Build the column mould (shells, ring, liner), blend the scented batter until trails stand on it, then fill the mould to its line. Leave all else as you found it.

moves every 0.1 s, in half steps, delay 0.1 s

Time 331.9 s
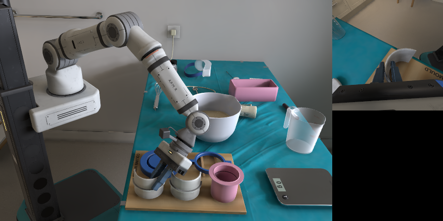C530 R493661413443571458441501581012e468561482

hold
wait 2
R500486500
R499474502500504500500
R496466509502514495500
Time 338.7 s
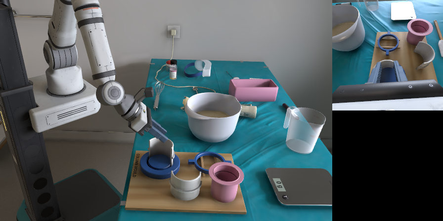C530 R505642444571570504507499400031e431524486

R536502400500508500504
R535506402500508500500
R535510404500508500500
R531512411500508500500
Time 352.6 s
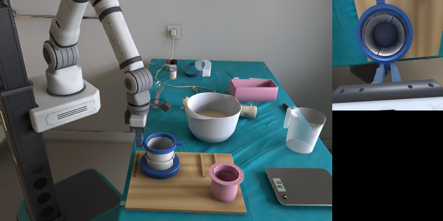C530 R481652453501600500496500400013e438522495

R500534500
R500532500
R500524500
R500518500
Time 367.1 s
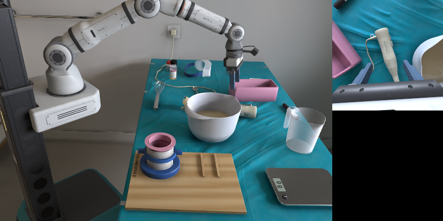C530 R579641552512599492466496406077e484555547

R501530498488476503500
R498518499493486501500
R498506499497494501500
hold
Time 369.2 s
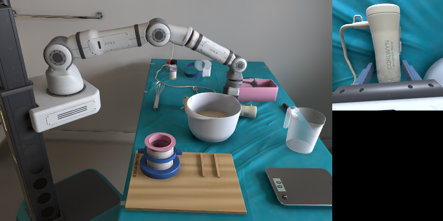C530 R578674551498599490479490403071e493580548

R500500500500500500460
R500500500500500500460
R498500499500500500460
R500500500500500500460
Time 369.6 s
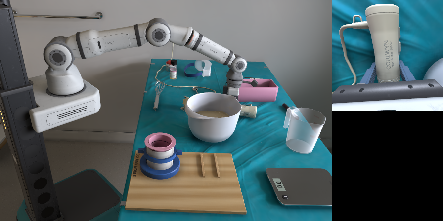C530 R578674551498599490479490403052e493580548

R500500500500500500490
R500500500500500500490
R500500500500500500490
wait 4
R500486500
R499470502
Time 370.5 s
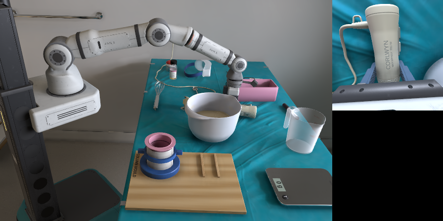C530 R578674551498599490479489403052e493580548

R500438504499502497500
R498410505498502495500
R493390501492504488500
R486386496487508481500
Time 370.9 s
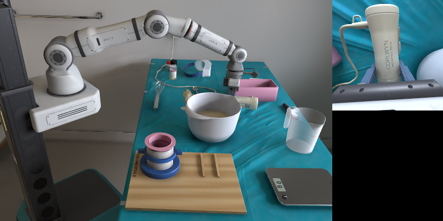C530 R577658551502599487476488404052e489567549

R479386488481512474500
R475390482477514468500
R472390479474516464500
R470388480474516464500
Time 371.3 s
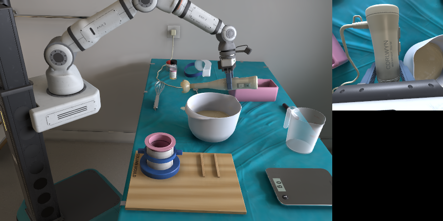C530 R573636548522593471463481409052e475542551

R470388480474516464500
R470390480473516462500
R470388480473516462500
R468388479473516464500
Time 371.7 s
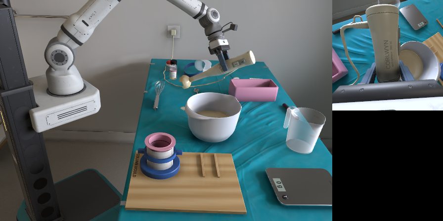C530 R566613544542577452447477418052e460526553

R469388477473518464500
R469392475473518462500
R470400469473518462500
R472412459475516463500
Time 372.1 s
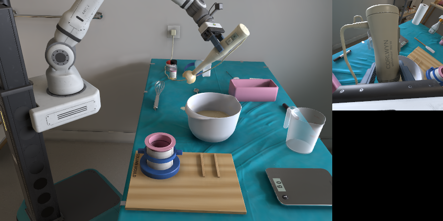C530 R560591538552553433431480430052e449518554

R474430446474516464500
R476444437473518464500
R479460425473518462500
R482472417475516463500
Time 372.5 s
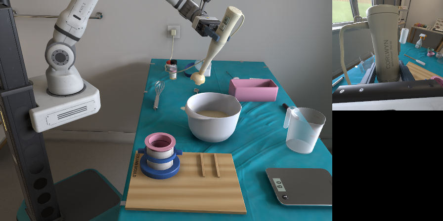C530 R555580525554525420419489442052e447516552

R485486416475514467500
R486496424480512471500
R490502443486510478500
R493498462491506487500
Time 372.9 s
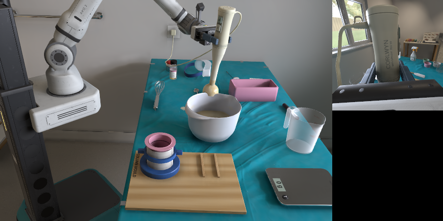C530 R553579509549501413413499451052e452519548

R497498483
R498498495499502497500
hold
hold
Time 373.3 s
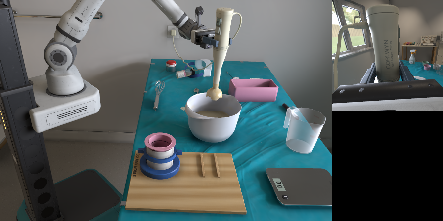C530 R553579507548499412412500452052e453520547

hold
hold
R498496499
R496494498
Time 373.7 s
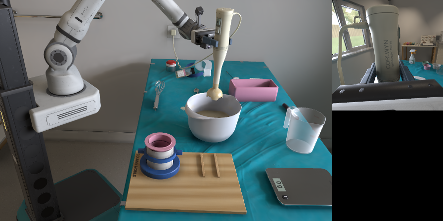C530 R553579507548499412412500452052e453520547

hold
hold
hold
hold
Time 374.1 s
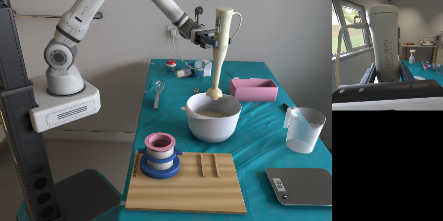C530 R552578507548499412412500452052e453520547

hold
hold
hold
hold
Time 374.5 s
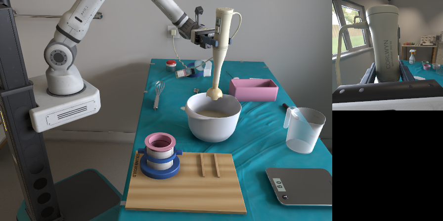C530 R552578507548499412412500452052e453520547

hold
R500508500
R500524500500500500500
R500546500501500503500
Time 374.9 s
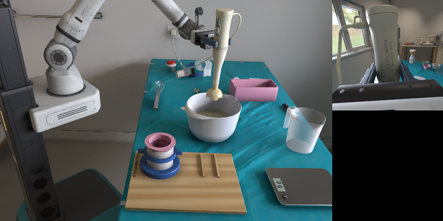C530 R552581507548499412412500452052e454521547

R500564500
R500578500
R500582500
R500578500
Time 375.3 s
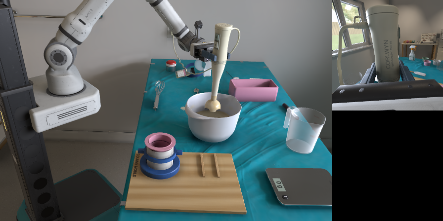C530 R553597507548500412412500452052e462527549

R498570499
R498562499
R500554500
R500546500
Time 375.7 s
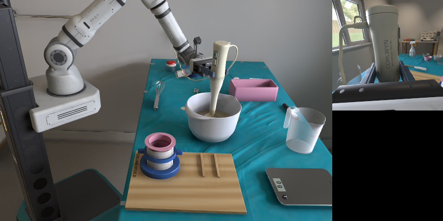C530 R553611507548500412412500452052e470535550

R498540499
R498532499
R500524500
R500516500
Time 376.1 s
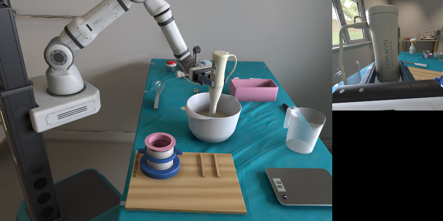C530 R553618507548500412412500452052e474540550

R500512500
R498506499
hold
hold
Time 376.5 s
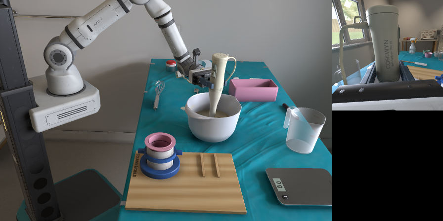C530 R552620507548499412412500452052e475541551

R501504498502500501518
hold
hold
hold
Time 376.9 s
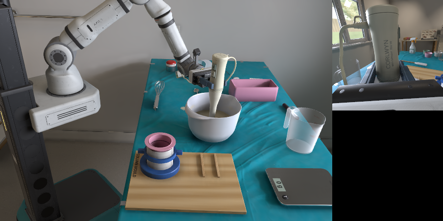C530 R553620507548500412412500452061e475541550

R498502499
hold
R500498500
R500490500
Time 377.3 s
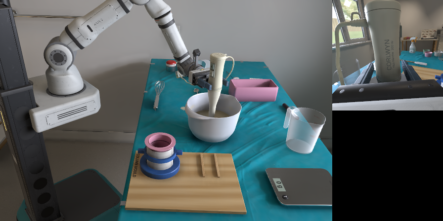C530 R553620507548500412412500452070e475541550

R498478499500496500500
R498460499500494500500
R498444499500492500500
R498436499500490500500
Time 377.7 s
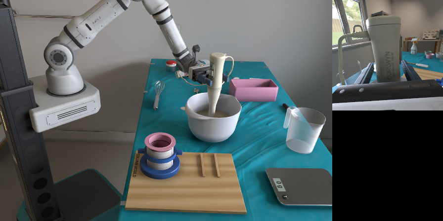C530 R552613507551500414414500449070e470535549

R498436499500490500500
R498452499500492500500
R500470500
R500486500
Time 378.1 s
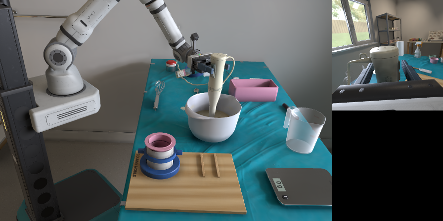C530 R552603507556500417417500444070e463528547

hold
hold
R500500500500500500474
hold
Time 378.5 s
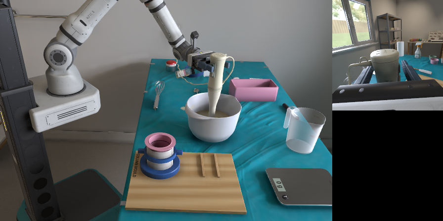C530 R552602507556500417417500444070e463528547

hold
hold
hold
hold
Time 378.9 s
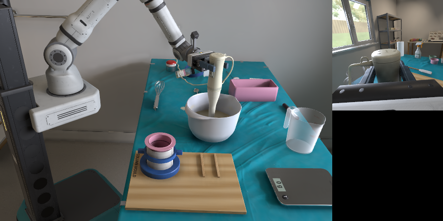C530 R552602507556500417417500444054e463528547

hold
hold
hold
hold
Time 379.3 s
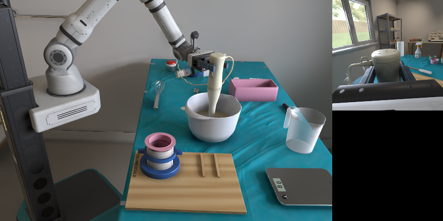C530 R552602507556500417417500444054e463528547

R500502500
hold
hold
hold
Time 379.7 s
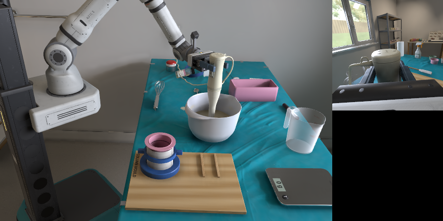C530 R552602507556500417417500444054e463528547

hold
hold
hold
hold
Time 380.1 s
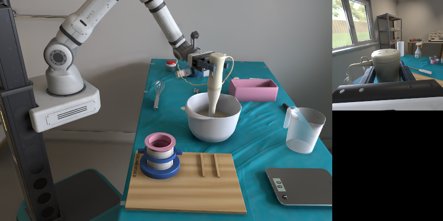C530 R552602507556500417417499444054e463528547

hold
hold
hold
hold
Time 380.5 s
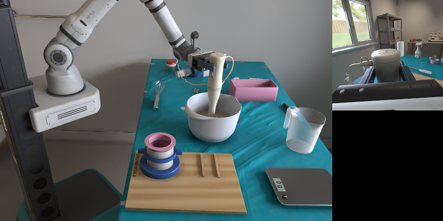C530 R552602507556500417417499444054e463528547

hold
hold
hold
hold
